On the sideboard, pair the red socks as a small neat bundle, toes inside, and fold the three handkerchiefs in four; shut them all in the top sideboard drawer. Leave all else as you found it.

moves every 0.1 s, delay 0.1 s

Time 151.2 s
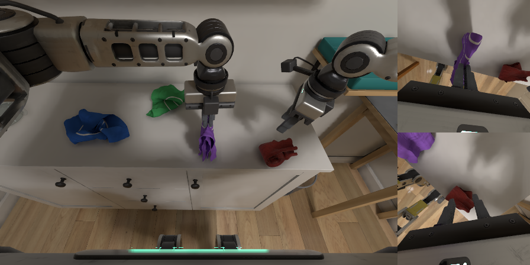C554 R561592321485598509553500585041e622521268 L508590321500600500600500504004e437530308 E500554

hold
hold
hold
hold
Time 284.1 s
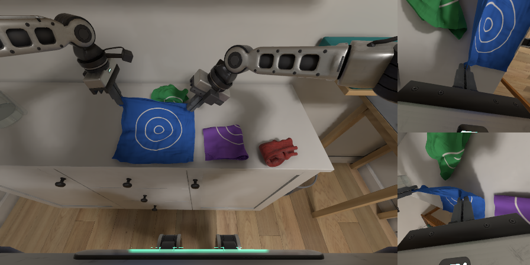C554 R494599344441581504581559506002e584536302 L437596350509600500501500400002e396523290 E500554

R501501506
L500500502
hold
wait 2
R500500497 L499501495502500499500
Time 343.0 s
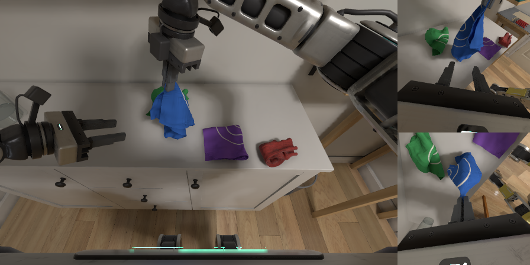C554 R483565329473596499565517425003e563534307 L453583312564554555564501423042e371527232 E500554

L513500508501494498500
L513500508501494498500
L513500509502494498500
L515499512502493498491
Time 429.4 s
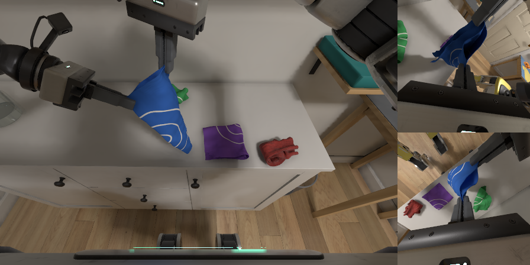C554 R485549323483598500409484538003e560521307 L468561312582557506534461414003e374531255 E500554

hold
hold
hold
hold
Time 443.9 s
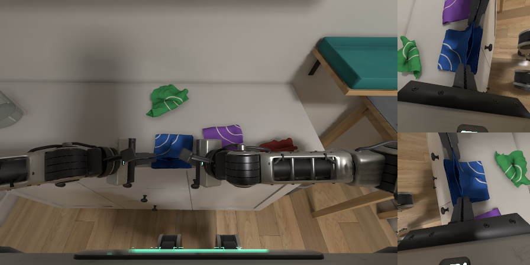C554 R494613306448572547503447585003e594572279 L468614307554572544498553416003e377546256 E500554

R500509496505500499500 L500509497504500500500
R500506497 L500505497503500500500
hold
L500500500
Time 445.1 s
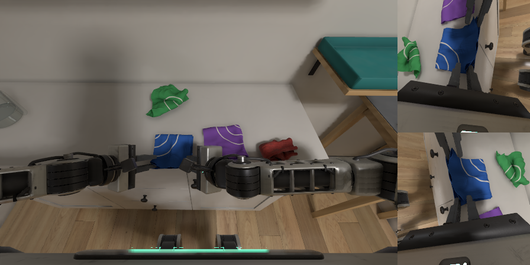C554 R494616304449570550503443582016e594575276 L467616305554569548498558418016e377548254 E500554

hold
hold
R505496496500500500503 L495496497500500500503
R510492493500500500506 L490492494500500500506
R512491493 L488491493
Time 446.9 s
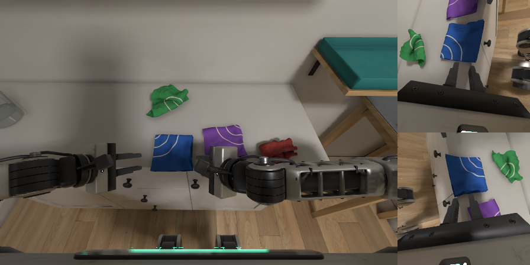C554 R501609300448570549504445583025e602570274 L458609303554571546505552415025e372538245 E500554

R498492504496500502500 L492494510489489495500
R498493504496500501500 L493493509489489494500
R498493504496500501500 L493493509489490494500
R497492503496500502500 L492494510489490495503
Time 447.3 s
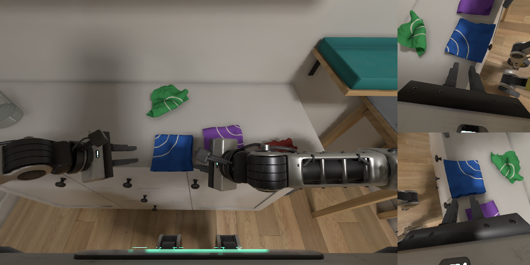C554 R501605302446572544505450587028e602567276 L455606307553574542522536409025e372536246 E500554

R497492503496500502500 L493494509488490495500
R498493504496501502500 L494493509488490494500
R498493504496501502500 L493493509489490494500
R498493503496500502503 L493494509489490494500
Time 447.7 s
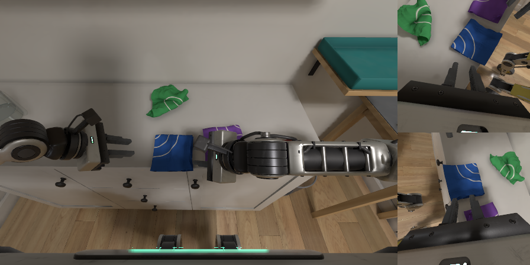C554 R499602303444573540507456589028e602565278 L452603311553577537538517409028e372535246 E500554

R497492503497500502500 L493493509489490494500
R497493504496500502504 L493494510488490495500
R497494505495500502500 L493497513488490495500
R496494508495500502500 L493500516488489494500
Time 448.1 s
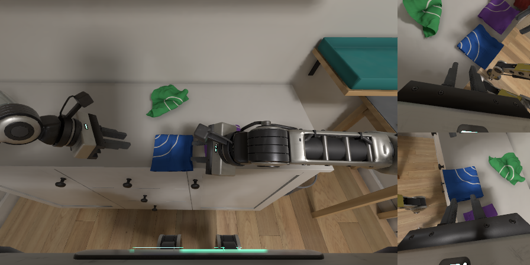C554 R498599304442573536508461592032e602563280 L449601315554578531552498415028e372534248 E500554

R495493508495500502500 L493501517487489494500
R495493508495500502503 L493502516487489494500
R496493508495500502500 L493502517487489494500
R496494508495500502500 L493502517487489494500e504502514
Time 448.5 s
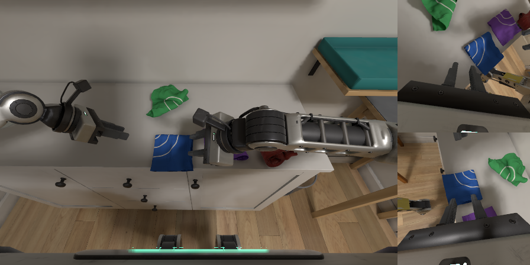C554 R496596308440574531509468594035e601560283 L446601322556579525564478426028e374536252 E500554

R495493507495500502500 L493502517487489494500
R495493507495500502503 L492501517488488494500
R495493507495500503500 L492502516488488494500
R495494508495500503500 L493502516487489494500
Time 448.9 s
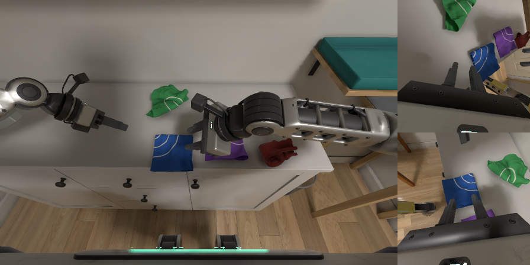C554 R495593311438574525510476597038e600558285 L443602329560578520572459444028e376538258 E500554

R495494508495500502500 L493502516487489494500
R495493508495500502500 L493501517488489494500
R495493508495500502500 L493502517488489494500
R495494507495500502504 L493503517487489494500
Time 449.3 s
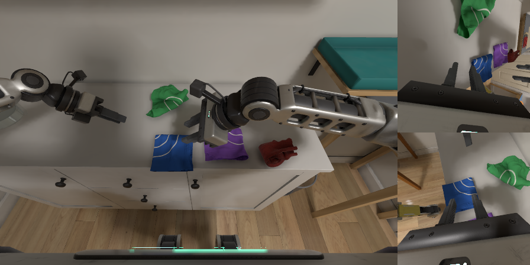C554 R492591314435573519511484598038e598556287 L440602336564575516575444466028e378540264 E500554

R495495508495501502500 L496506519488489495500
R494496508495501503504 L500509521490490495500
R492496508495500503500e494496506 L502512522490491495500
R492496508495500502500 L501512522490491495500
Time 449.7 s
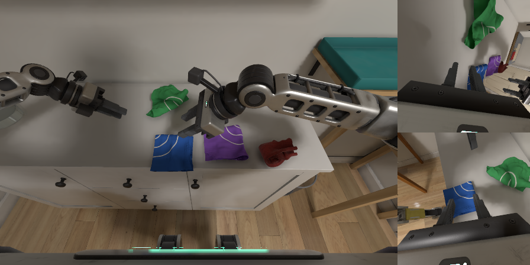C554 R490588318433572514512492599043e596555289 L438605344568573513574433488028e383544271 E500554

R493496508495500502500 L501511522490491496500
R493496507495500502500 L502511520491492496500
L501507513495495498500
R498499502499500501503
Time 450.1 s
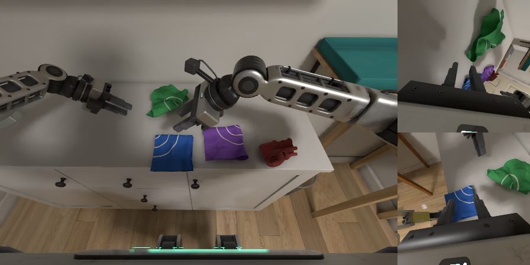C554 R487587321430571509512500599043e593554292 L439610353571570511569428508028e390548280 E500554

L500499501500500500500
hold
L500500500
hold
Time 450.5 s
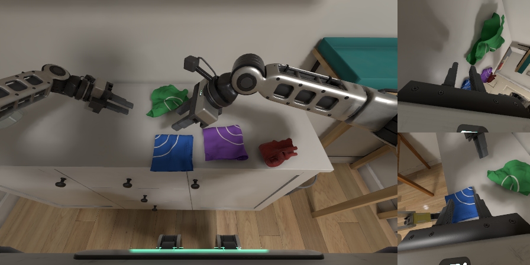C554 R486586322430571508512501599046e592554292 L439610355571569511568428510028e392549281 E500554

hold
hold
L501501501504506501500e503497505
L502501501507513502500
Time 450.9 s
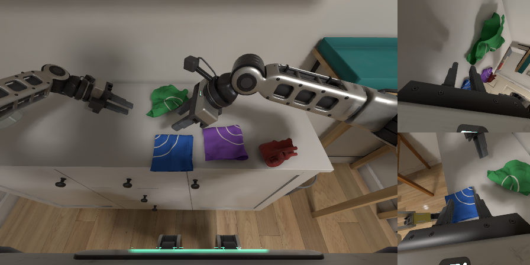C554 R486586322430571508512501599046e592554292 L439610355571569511569428510028e392549281 E500554

L503500501509516502500
L503500501509516503500
L503500501509515503500
L503500501509515503500
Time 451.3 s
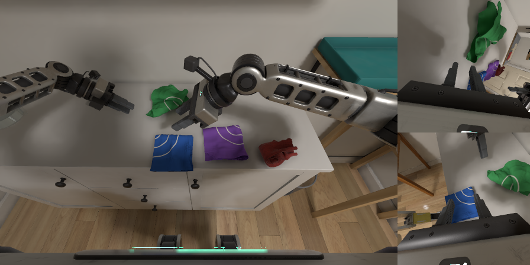C554 R486586322430571508512501599046e593554292 L440610355571571504570430487028e395549284 E500554

L502501500508516502500
L502501501508516502500
L503501501509515503500
L503501501509515503500
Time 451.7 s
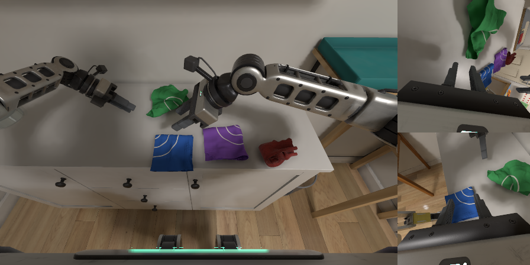C554 R486586322430571508512501599046e593554292 L441611355569573497567436462028e399549288 E500554

L503500500509516502500
L503501501509516502500
L502501501508515503500
L502501501508515503500
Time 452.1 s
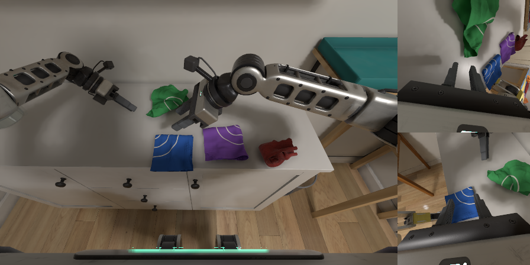C554 R486586322430571508512501599046e593554292 L442611356565576492557445439028e403549291 E500554

L502500500509516503500
L503501500509516502500
L503501501508515502500e506495505
L503501501508515503500
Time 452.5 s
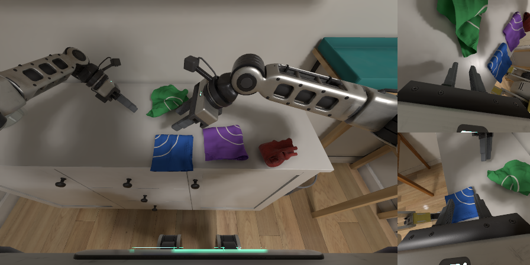C554 R486586322430571508512501599046e593554292 L443611356559580487542456421028e406549293 E500554

L503500501509516503500
L502500500509516503500
L502500501509515502500
L502501501509515502500
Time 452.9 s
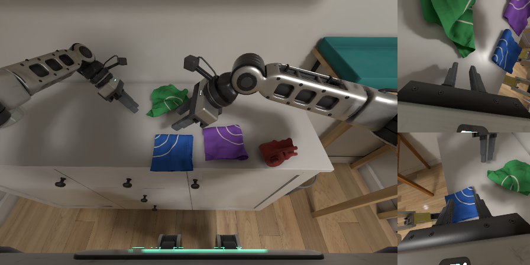C554 R486586322430571508512501599046e593554292 L444611356553584485524468408028e408547295 E500554

L503501501509515503500
L503501501508516503500
L503501501508516502500
L503501500509515502500
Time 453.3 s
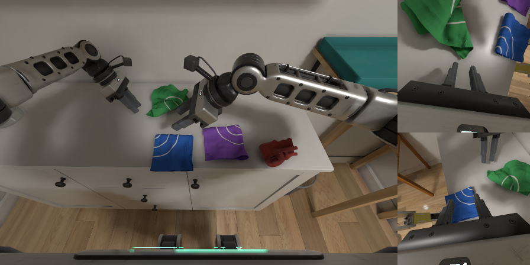C554 R486586322430571508512501599046e593554292 L446612357546587484503481402028e409546296 E500554

L502500500509515503500
L502500501508515503500
L503501501508516502500e500495500
L504502500508515502500
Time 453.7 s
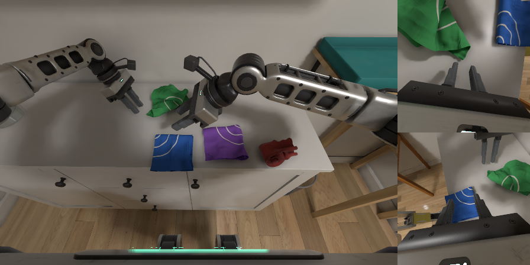C554 R486586322430571508512501599046e593554292 L447612357539591486480493402028e409546296 E500554

L507505499505509502500
L512509497502503501500
L514512495
L513511495
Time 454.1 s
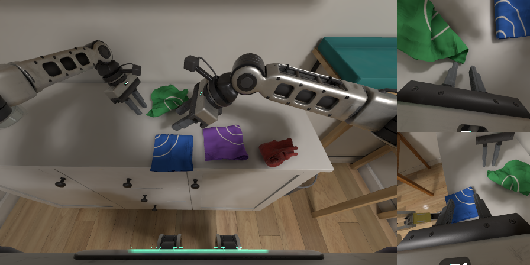C554 R486586322430571508512501599046e593554292 L450614356535593488466500406028e409545296 E500554

L508506497
hold
hold
hold
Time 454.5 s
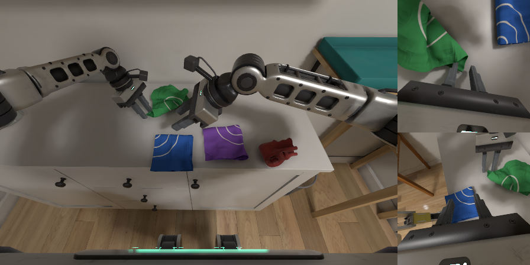C554 R486586322430571508512501599046e593554292 L453617355535593488467500406028e410547296 E500554

L501503500
L502505500
L503505500
L503505500
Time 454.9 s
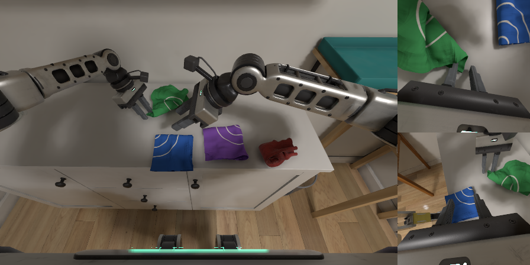C554 R486586322430571508512501599046e593554292 L454618355535593488467500406028e410548296 E500554

L503505499
L503505499
hold
hold
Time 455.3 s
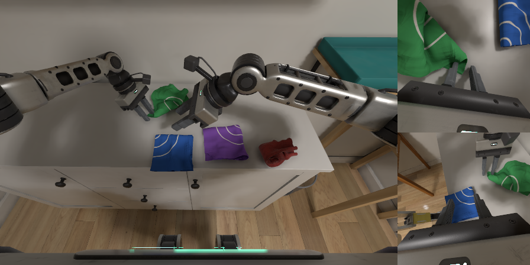C554 R486586322430571508512501599046e593554292 L455620355535593488467501406027e411549296 E500554

hold
L500501500500500500495
hold
hold
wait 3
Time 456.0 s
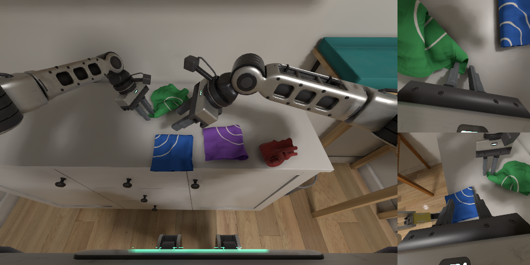C554 R486586322430571508512501599046e593554292 L455620355535593488467501406023e411549296 E500554

L499501500500500500495
hold
L500501500500500500495
hold
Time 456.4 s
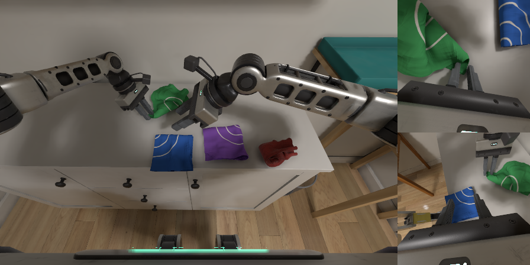C554 R486586322430571508512501599046e592554292 L455620355536593488467501406013e411549296 E500554

L500501500499500500493
L500501500499500500494
L500501500500500500495
hold
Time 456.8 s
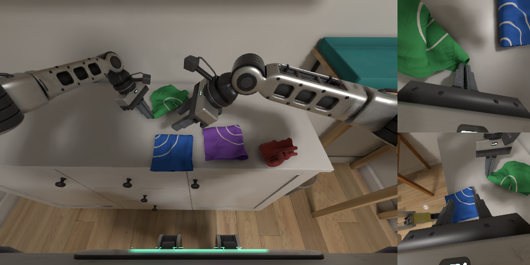C554 R486586322430571508512501599046e592554292 L455620355536593488467500406004e411549297 E500554

hold
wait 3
L498497500
L496494501499500499510
L494492503498501494500
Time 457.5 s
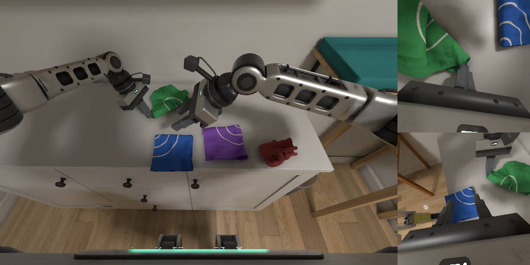C554 R486586322430571508512501599046e592554292 L455620354536593488467501406000e411549296 E500554

L492493503496503490517
L491495503495503488500
L492495503495503487509
L493496503496503489500
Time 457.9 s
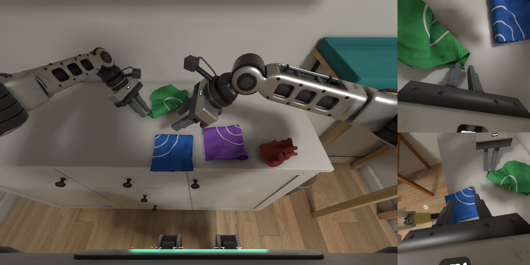C554 R486586322430571508512501599046e593554292 L452617356546587482464500407019e413550297 E500554

L494497503497502491500
L495496502497502492500
L497496500498501494500
hold
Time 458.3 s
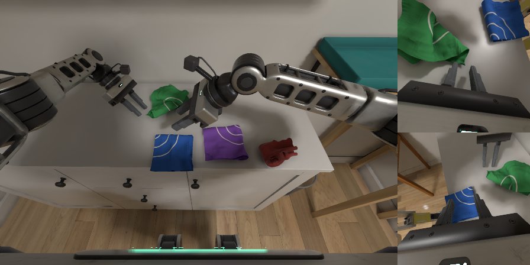C554 R486586322430571508512501599046e593554292 L449615357558578476461500408028e426551302 E500554

hold
hold
hold
hold
L499502500500496500500
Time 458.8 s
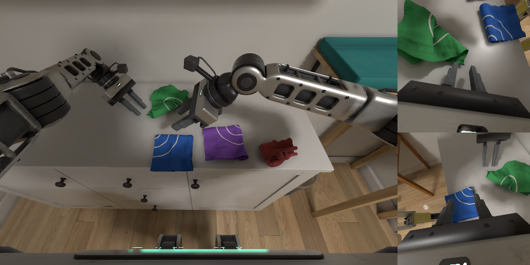C554 R486586322430571508512501599046e592554292 L449615357560576475461501408028e429551303 E500554

L500501498500492499500
L500500495500490497497
L502499495500488496500
L502499494500486496500e464502478
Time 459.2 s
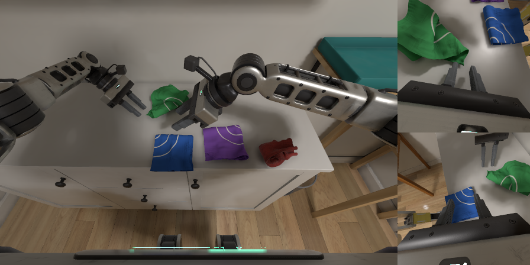C554 R486586322430571508512501599046e593554292 L449615356563575481469501405027e415553297 E500554

L501499494500485497500
L501500493500485496500
L502500494500485496500
L502500493500484496497
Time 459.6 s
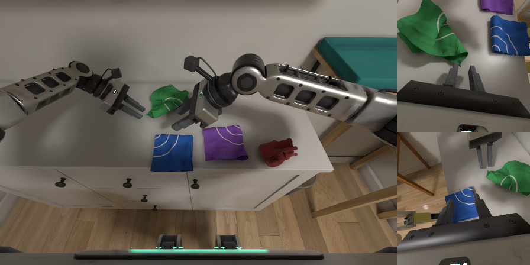C554 R486586322430570508512501599046e593554292 L449615353569572495490502400025e401554288 E500554

L502499493500484496500
L502500493500485496500
L502500494500485496500
L501500494500485497500
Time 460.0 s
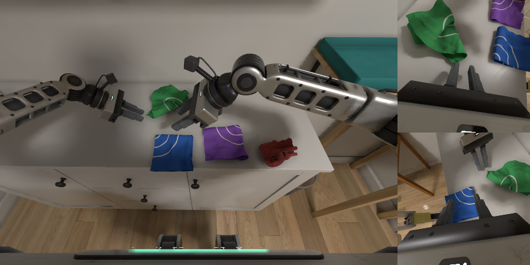C554 R486586322430570508512501599046e593554292 L450615350572568512514502401022e392555278 E500554

L501499494500485497500
L502500494500486496497
L505502497500491497500
L507503501
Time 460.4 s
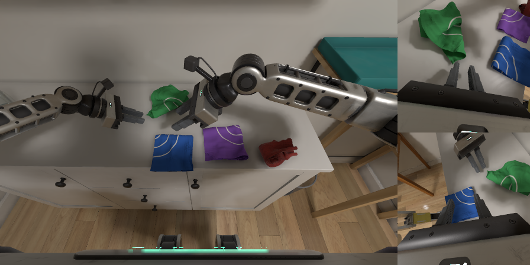C554 R486586322430570508512501599046e593554292 L451615348571564528536501407021e386554270 E500554

L509505504
L509505505e505501508
L510505504
L510504504
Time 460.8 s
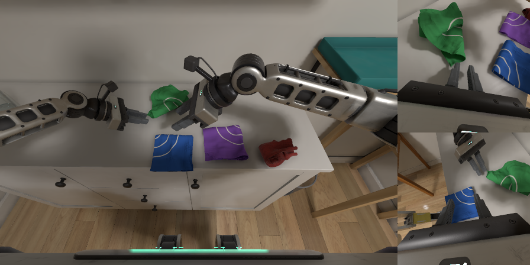C554 R486586322430571508512501599046e593554292 L454616349571564530538500408019e387555271 E500554

L510504504
L512503505
L513502506
L512502505
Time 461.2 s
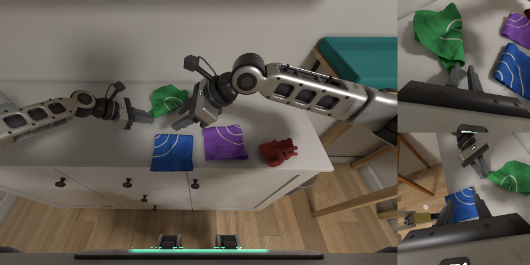C554 R486586322430571508512501599046e593554292 L459618351571564530538500408019e390556274 E500554

L508501503
hold
L500500501
hold
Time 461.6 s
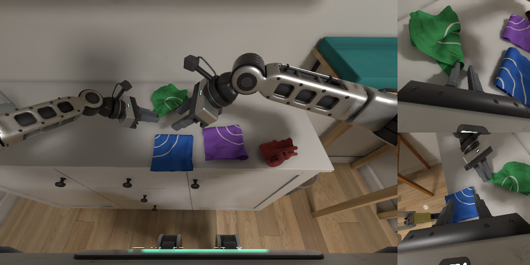C554 R486586322430571508512501599046e593554292 L462618352571564530538500408019e392557276 E500554

L500500500500499500509
L499499500500496500500
L498499500500492500516
L498499500500489500500
L497500500500489500508
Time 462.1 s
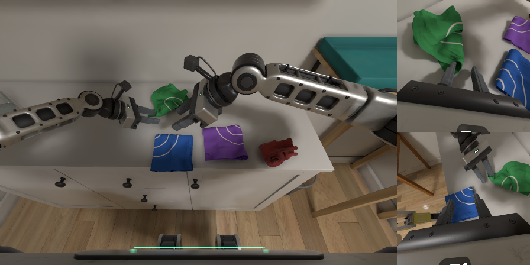C554 R486586322430571508512501599046e593554292 L462618352569564534543500410036e391556275 E500554

L497500500500489500500
L498500500500489500500
L500500502500490500500e499486507
L502500503499491500500
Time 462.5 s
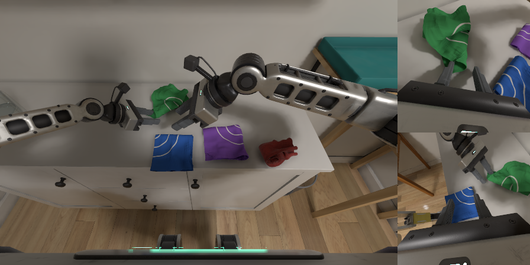C554 R486586322430571508512501599046e593554292 L461618352563564545558501418044e388553275 E500554

L504500504499492500500
L505501504500492500500
Le503499504
L501502501
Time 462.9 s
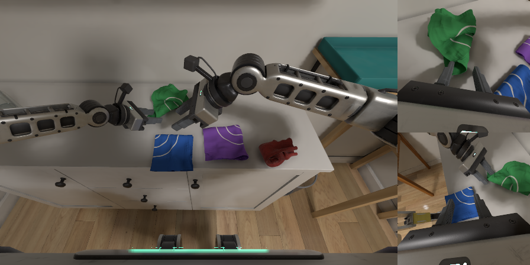C554 R486586322430571508512501599046e593554292 L463618354557564552567500426044e389548278 E500554

L500502501500499500500
hold
L499501500
L499501500
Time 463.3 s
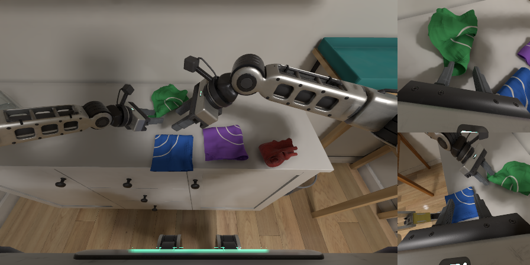C554 R486586322430571508512501599046e593554292 L463619354556564553569500428044e390549278 E500554

hold
hold
L500501500500500500495
hold
hold
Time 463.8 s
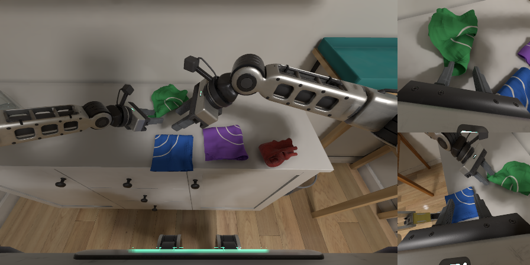C554 R486586322430571508512501599046e593554292 L463619354556564553569501428039e389549278 E500554

hold
L500501500499500500494
hold
L500501500500500500495
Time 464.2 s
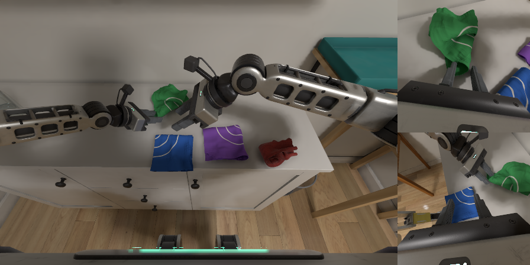C554 R486586322430571508512501599046e593554292 L463619354556564553569500428033e389549278 E500554

hold
L500501499500500500494
hold
L500501500499500500494
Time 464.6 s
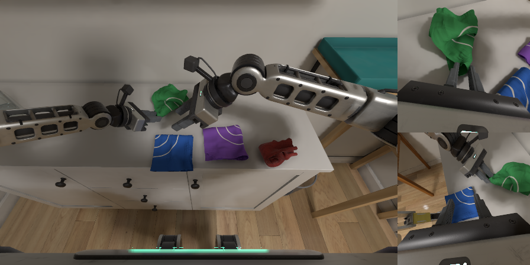C554 R486586322430571508512501599046e593554292 L463619354556563554569500428022e389549278 E500554

hold
hold
hold
L500501500500500500495
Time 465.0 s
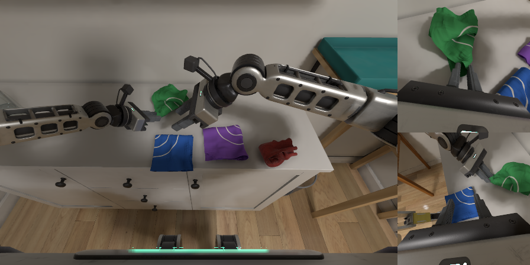C554 R486586322430571508512501599046e593554292 L463619354556564553569500428016e389549279 E500554

hold
hold
hold
L501501500500500500496
hold
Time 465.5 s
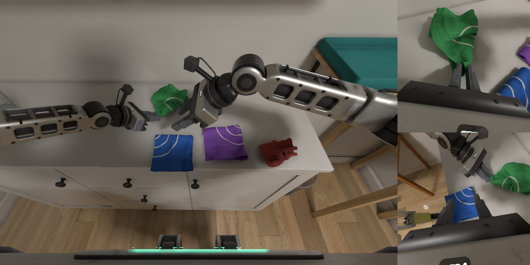C554 R486586322430571508512501599046e593554292 L463619354556564553569500428005e389549278 E500554

hold
hold
L500501500500500500495
L500500500
hold
